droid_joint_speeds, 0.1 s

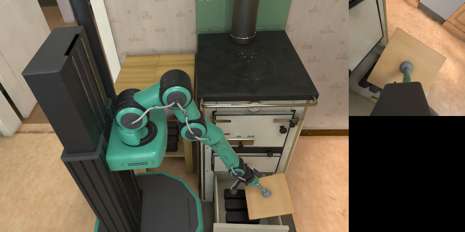R joints -1 66 85 3 6 -10 -35, 578 4 378, 59 -1 -81, 40 -87 30, 0. Torso joints 515. Camera 213 -630 1493, -3 74 -68, 100 -3 -8

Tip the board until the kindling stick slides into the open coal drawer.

[-0.04, 0.63, -0.08, -0.27, -0.39, -0.89, 0.40, 1.00, 0.001]
